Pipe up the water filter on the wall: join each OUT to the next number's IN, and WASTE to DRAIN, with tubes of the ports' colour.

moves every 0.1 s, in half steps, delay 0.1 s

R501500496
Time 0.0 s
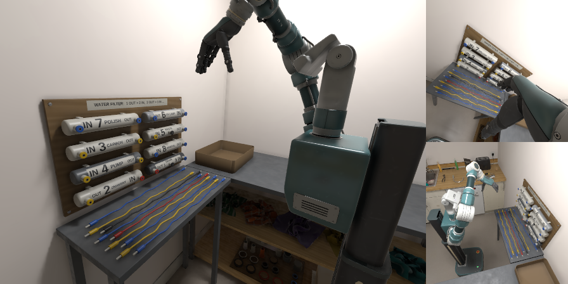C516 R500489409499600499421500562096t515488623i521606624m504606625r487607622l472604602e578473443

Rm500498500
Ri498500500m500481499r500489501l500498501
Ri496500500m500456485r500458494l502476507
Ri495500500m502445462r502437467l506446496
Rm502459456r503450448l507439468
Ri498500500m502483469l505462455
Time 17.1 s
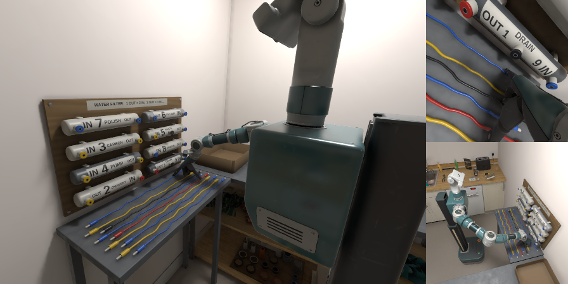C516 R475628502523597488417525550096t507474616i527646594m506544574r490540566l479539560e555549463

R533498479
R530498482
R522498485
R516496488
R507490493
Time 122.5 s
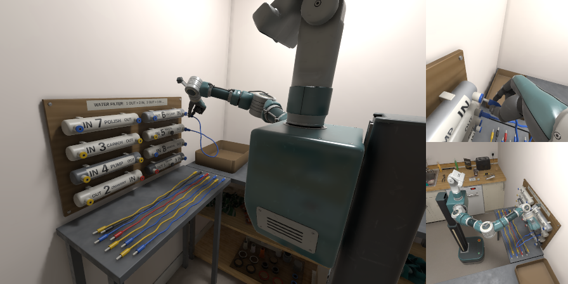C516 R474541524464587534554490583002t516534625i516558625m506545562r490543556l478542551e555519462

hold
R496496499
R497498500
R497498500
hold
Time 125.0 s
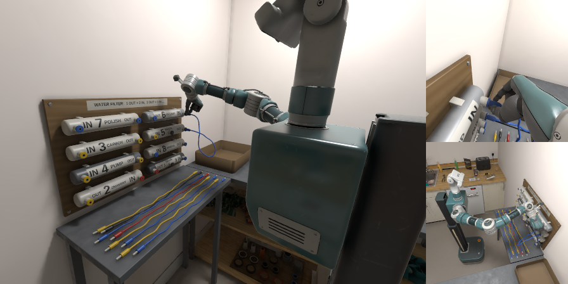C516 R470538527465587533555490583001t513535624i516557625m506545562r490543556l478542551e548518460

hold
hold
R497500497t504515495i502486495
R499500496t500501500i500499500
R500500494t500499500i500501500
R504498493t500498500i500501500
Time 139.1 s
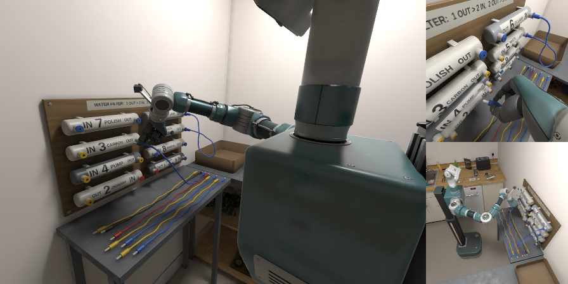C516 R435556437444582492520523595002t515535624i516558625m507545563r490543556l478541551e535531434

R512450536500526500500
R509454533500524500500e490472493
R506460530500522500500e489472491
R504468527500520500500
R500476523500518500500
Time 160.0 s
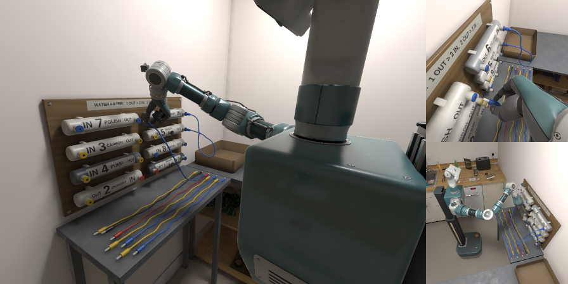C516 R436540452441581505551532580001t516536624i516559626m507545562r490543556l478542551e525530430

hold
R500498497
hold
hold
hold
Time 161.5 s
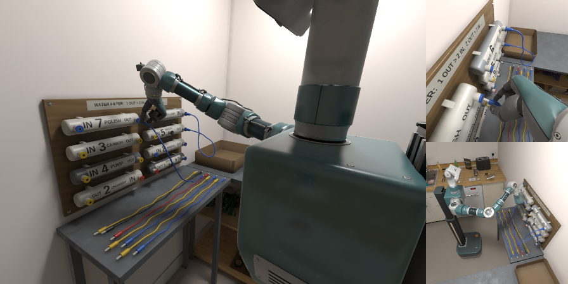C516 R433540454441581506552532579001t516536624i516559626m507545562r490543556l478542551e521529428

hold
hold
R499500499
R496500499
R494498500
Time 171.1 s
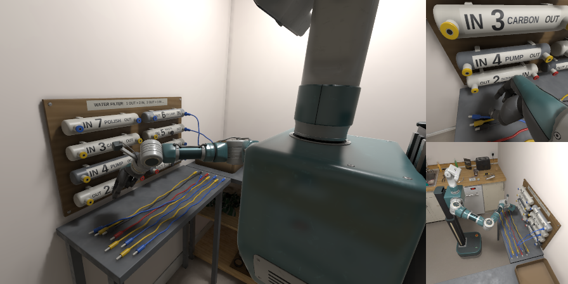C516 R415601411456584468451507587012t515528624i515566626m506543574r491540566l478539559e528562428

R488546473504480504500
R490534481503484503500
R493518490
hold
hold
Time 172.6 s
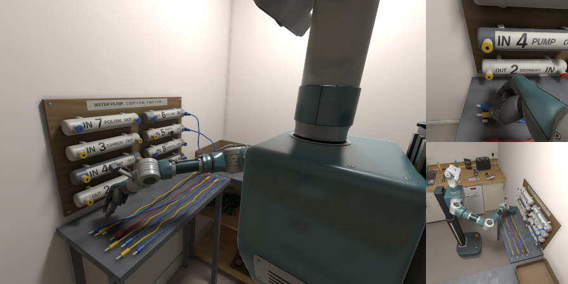C516 R411614403460584464437503577008t515530624i515564626m506543574r491540566l478539559e526568425

R463522464501496501500t500504500i501494500
R460526461503496500500t500504500i501494500e457508467
R460528461503496500500t500504500i501494500e457506464
R469530471t500504500i501494499
R482532484t500504500
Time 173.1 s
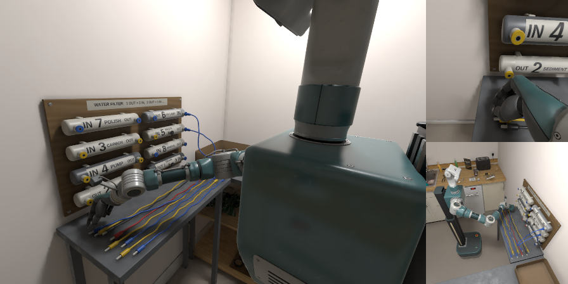C516 R400621394461585464434502575000t515537624i516555626m506543574r491540566l478539559e516571417

R493528493t500504500i500497499
R499522496t500505500
Rt500502499i500498499
Rt501508497i501492497m500500498r500501499l501500499
Rt501504498i501495498m500500497r500500497l501500497
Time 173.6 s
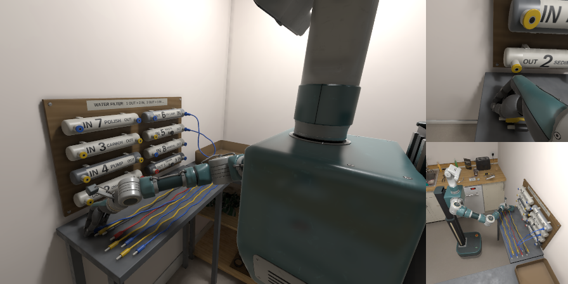C516 R399627393461585464434502575000t515540624i517552625m506543574r491540566l478539559e513574413

Ri501495499m500500497
Ri501496499m500500497
Rt500500499i500499500m500500499l500500501
Rt500494500i499508500m500500502r499500502
Rt500490500i498513500m500500504r499501503l500500502
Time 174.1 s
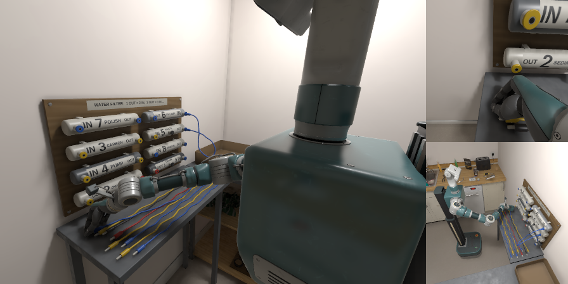C516 R399627393461585464434502575000t515539624i517552625m506543570r491540563l479539557e514574413

Rt500490501r500500502l500500502
Rr500500502
Rr500500501
hold
Ri500501500
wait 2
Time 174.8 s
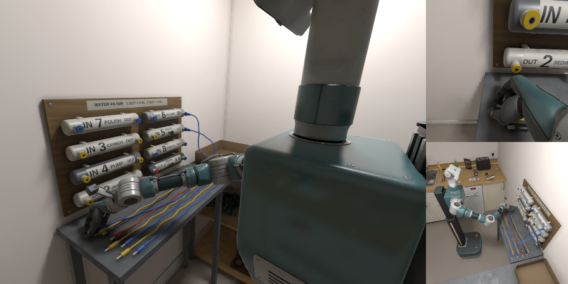C516 R399627393461585464434502575011t515528625i515565625m506544574r490540566l479539559e514574413

hold
R503500497
R507500499501498501500
R513500504
R517500512
R521500516
R524500519
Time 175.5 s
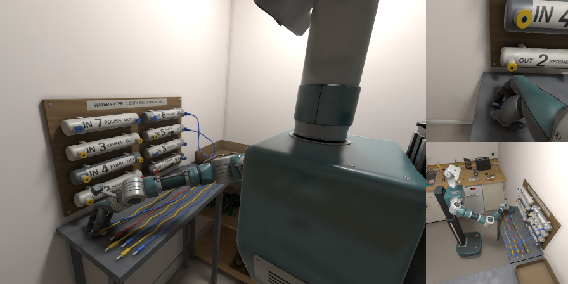C516 R401627395461585464433501575011t515528625i515565625m506544574r490540566l479539559e516574415

R521500516
R517500512e514494514
R510502504
R504502501500500500500t499501499
hold
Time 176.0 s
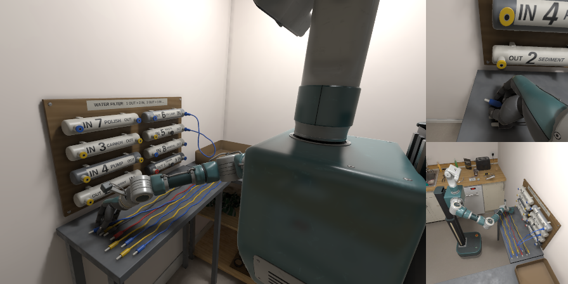C516 R406627399461585464433501575011t516529625i515565625m506544574r490540566l479539559e521574419

hold
Rt499500500
hold
hold
R500502500t500504500i500496500
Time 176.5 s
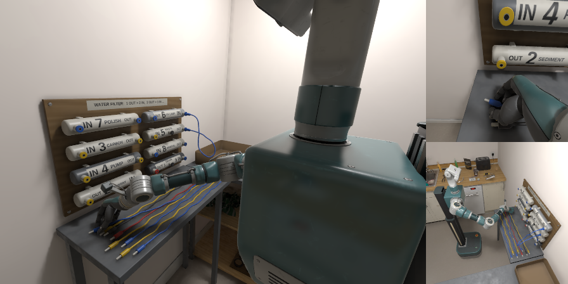C516 R406627399461584464433501575010t515529624i516564625m506544574r490540566l479539559e521574419

R500504500
R500504500500502500500i500496500
Rt499504500i500495500
hold
Rt499501500i500495500
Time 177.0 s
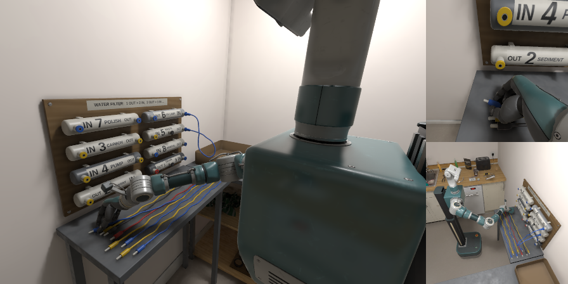C516 R405627400460584464434501575004t516533624i516560626m506544574r490540566l479539559e521574419

Rt500504499i501494498r500500499
Rt501510497i502489496m500500497r500500497l500500498
Rt501516494i502485493l501500497
Ri502486494m500500497r500500497
Rt500516495i502486495m500500497r500500497l501501497
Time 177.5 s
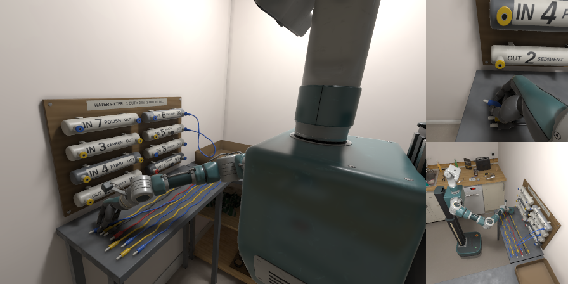C516 R406627400460584464434501575002t516534624i516557625m507544572r490540563l479539557e521574419

Rm500500497r500500497
Rm500500497r500500497l500500498
R500498494m500500497r500500497l500500498
R500496494
R500496497m500500497r500501498l500501498
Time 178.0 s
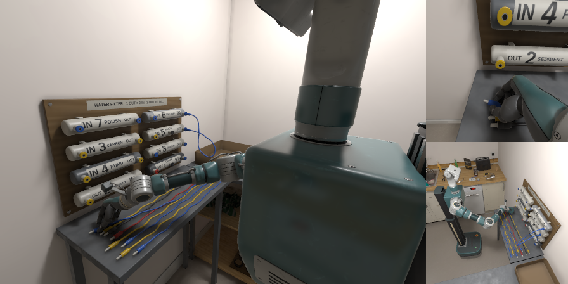C516 R406627400460584464434501575001t515535624i516558625m507544567r490540559l479540554e521574419

R500496497t501510497i502489497m500500497r500501498l500501498
Rt501506498i501493498m500500497
Rm500501498r499502499l500501499
Rm500501500
Rt501508498
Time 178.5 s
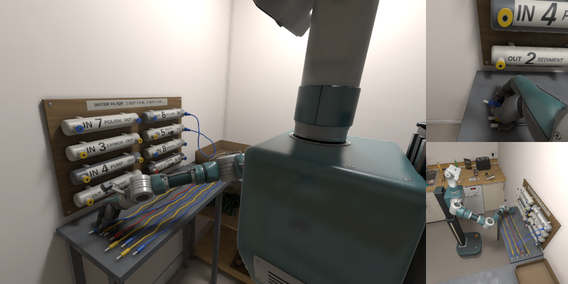C516 R406627400460584464434501575003t515534624i516558626m507545563r490541557l478541551e521574419

Rt501509498l500500501
Rt501510497i501491497r500501500
Rm500500499l501500500
R501498499r500501499
Ri502490497l500500499
R501492499
R500484497
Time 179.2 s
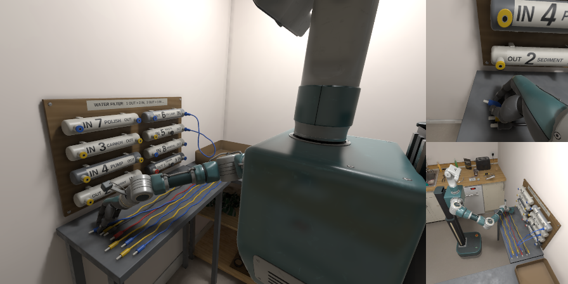C516 R406627400460584464434501575002t515534624i516558626m507545563r490543556l478542551e521574419

R500476497500502500500
R501468499499504499500
R503460503497508497500
R507456507497512497500
R511454514494514497500e504478513
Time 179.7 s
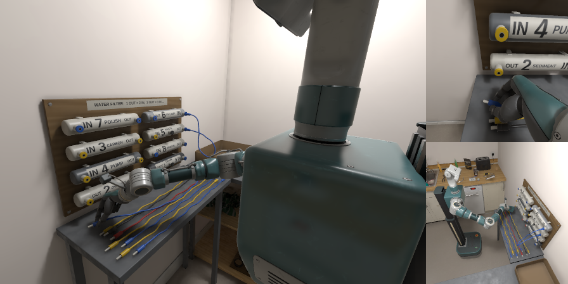C516 R406620400460584464437502577002t515534624i516558626m507545563r490543556l478542551e521571420

R515450522493518496500e507472516
R518444527489520494500e508472517
R522444532489522494500e511474517
R523442536489522494500
R525442534489522494500
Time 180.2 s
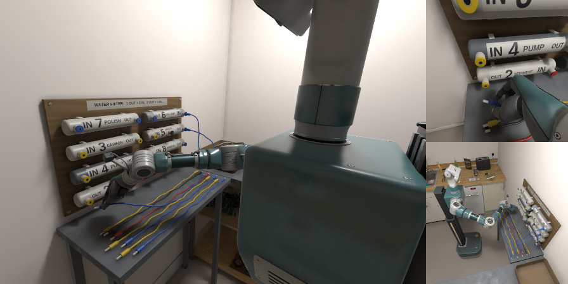C516 R410606407457583465451511587002t515534624i516558626m507545563r490543556l478542551e523565424

R526442536490524496500
R526444536490524496500
R523442536492524494500
R523442533493524496500e507468513
R525442532494526497500t502510497
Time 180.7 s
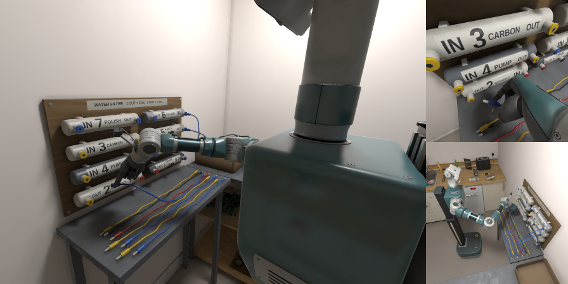C516 R417591417452581467472522594002t515534624i516558626m507545563r490543556l478542551e527558428

R526442533496526496500
R523442533496524496500
R523442533496524496500
R525442532496526496500
R525442532497528497500
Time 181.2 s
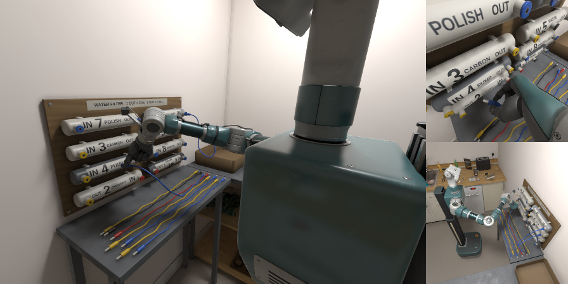C516 R423575427448581475495527596002t516534624i516558626m507545563r490543556l478542551e528550431

R526442533499526499500e503464506
R528440532499526499500
R528440532499526499500
R526442533499526499500
R526444533500526500500
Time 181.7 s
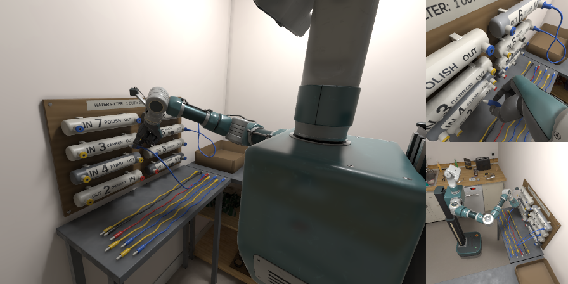C516 R431558438444582487522529593002t516534624i516558626m507545563r490543556l478542551e529540432

R526442533500526500500
R525446532500526500500
R519452529500524500500
R512460524500520500500
R508468520500518500500
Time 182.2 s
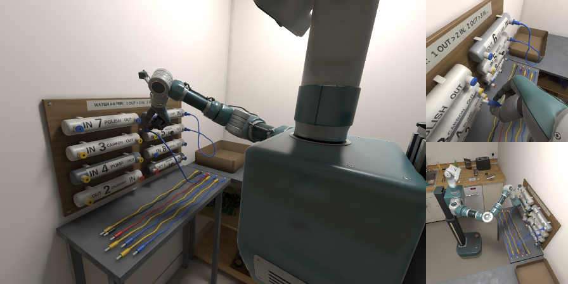C516 R437545447442581499541530586002t516534624i516558626m507545563r490543556l478542551e528534432

R498476518499516501500
R491484517499514501500
R484492512500510500500t503510497e485484490
R483496508501506501500
R489498503
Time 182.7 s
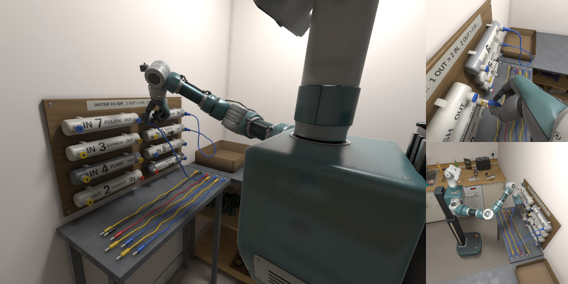C516 R436540453442581506552531580002t516534624i516558626m507545563r490543556l478542551e524529430

R496498499
R500498497
hold
hold
hold
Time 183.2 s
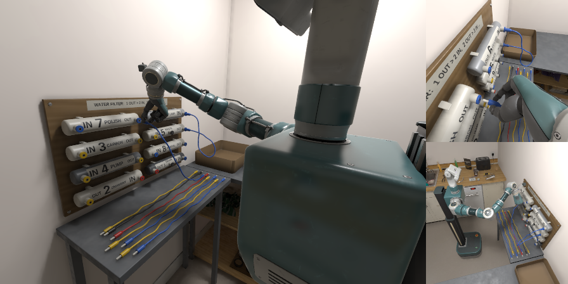C516 R434540454441581507552532579002t516534624i516558626m507545563r490543556l478542551e523529429

hold
R500498494
hold
hold
hold
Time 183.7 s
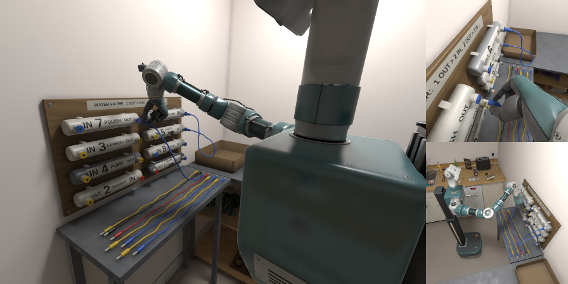C516 R434540453441581507552532579002t516534624i516558626m507545563r490543556l478542551e523529429

R497500497
R494500500
R494500500
R496500499
hold
hold
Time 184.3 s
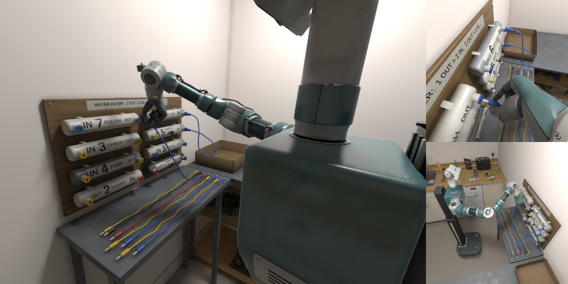C516 R433540454441580507552532579002t516534624i516558626m507545563r490543556l478542551e522529429

hold
R499498499
R497498500
R496498499
R496498499
hold
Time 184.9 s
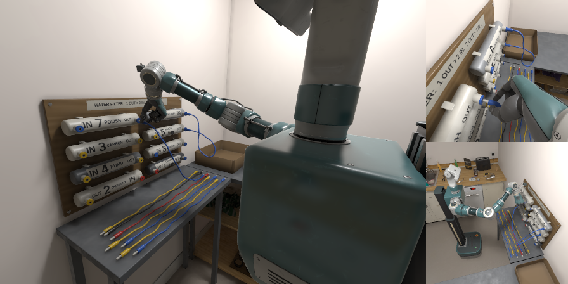C516 R432540455441581507552532579002t516534624i516558626m507545563r490543556l478542551e522528428

Rt503511497i501488496
Rt504514496i502486495
Rt504516495i503484494
Rt504518494i503482493
Rt504519493i503480491
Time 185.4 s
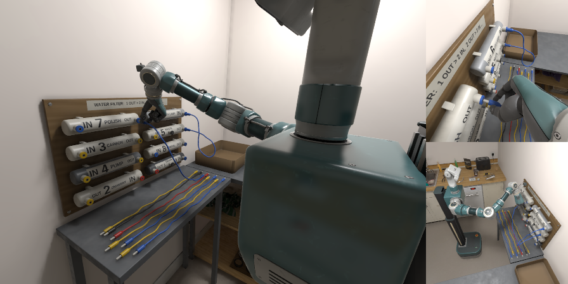C516 R432540455441581507552531579002t516535624i517558626m507545563r490543556l478542551e521528428

Rt504520492i503479490
Ri503479491
hold
Ri498478490
Rt506517493i492478489
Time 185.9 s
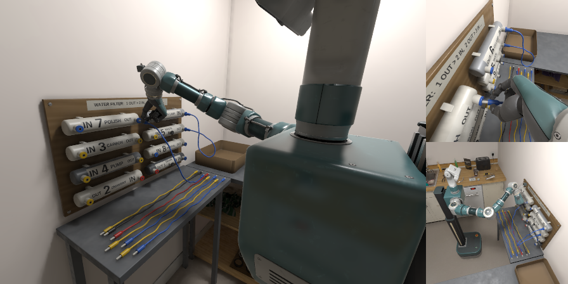C516 R433540455441581507553531579000t515538623i529555625m507545563r490543556l478542551e522528428

Rt510510497i491486494m500500499
R504498496t509506499i495492497
R507498496t501504499
Rt500507498i501497499
Rt499499501i499504502m499498512r500497510l501497509
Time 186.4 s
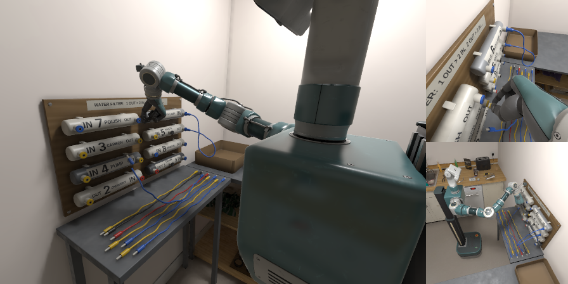C516 R432540455441580507552532579000t516539623i517550623m507545562r490543556l478542551e522529428

R501500496t501501502i500501502
hold
R501498496t501504500i500497500m500501503
R501498496i500496499
R510492493501496499500t500501499i500499499
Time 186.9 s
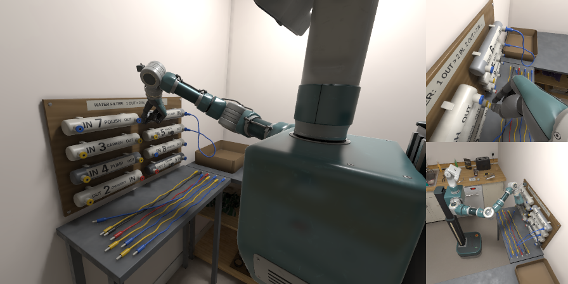C516 R433540454441581507552532579000t515540625i517553626m506543574r490540566l478539560e522529428

R523484492501492499500t500494500i499506500
R527482491500486497500t500489500i498512500
R526488492501478496500i498512500
R524500491504472493500t500493500i499508500
R526512489504468493500
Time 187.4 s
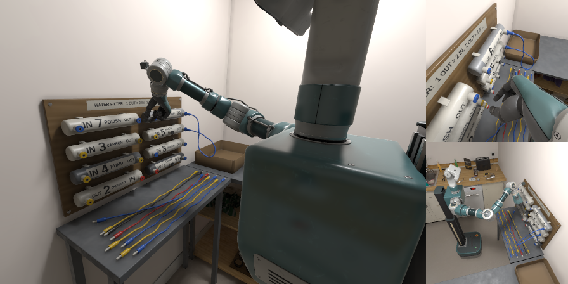C516 R438537453443582500542529586008t515530625i515563625m506544575r490540566l478539560e529529432

R527522488504464493500
R530530488506462494500
R531536486509462495500
R530538485509462495500e556524518
R527538485509462495500e553520515
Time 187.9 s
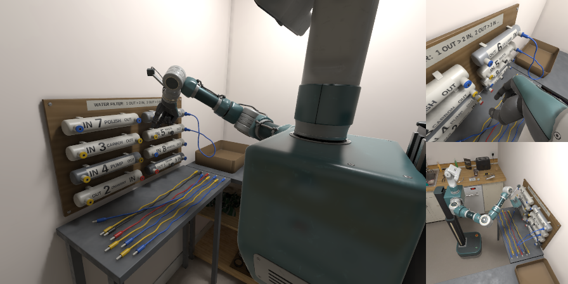C516 R445544450449586488516523596011t515528625i515565626m506544575r490540566l478539560e539534436

R527536485509462495500
R527538485509462495500
R529532486509462495500
R529534486511464495500
R527532485513464496500
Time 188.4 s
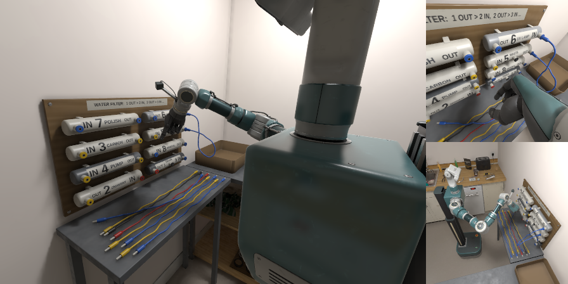C516 R453554446460589479482515597011t515528625i515565626m506544575r490540566l478539560e553540439

R526532484511462495500
R527532485510462496500
R530536485511464497500
R533538482511464497500
R534542481511464495500
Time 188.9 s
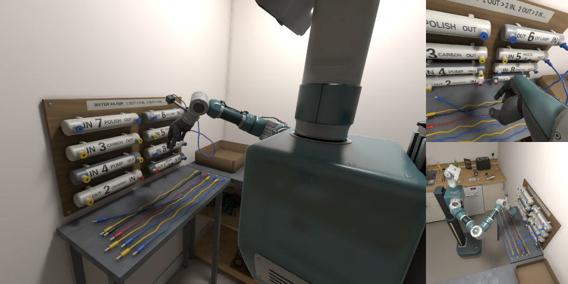C516 R461564443472593478451506587011t515528625i515565626m506544575r490540566l478539560e565544439

R536546479511464495500e551504495
R537550478511464495500
R540550478510466493500
R540544478509468495500
R536534479509472495500
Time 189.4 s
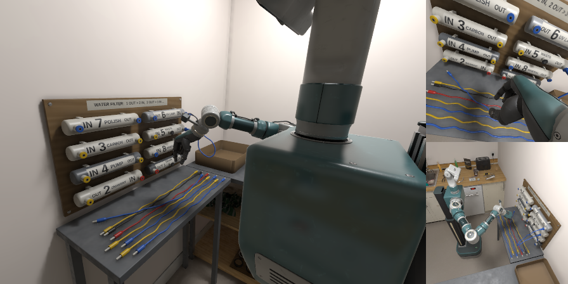C516 R471577438484597480425501566011t515528625i515565626m506544575r490540566l478539560e578546438

R529516481507478496500
R524500482504484499500
R516492488
hold
R500498497500500500500
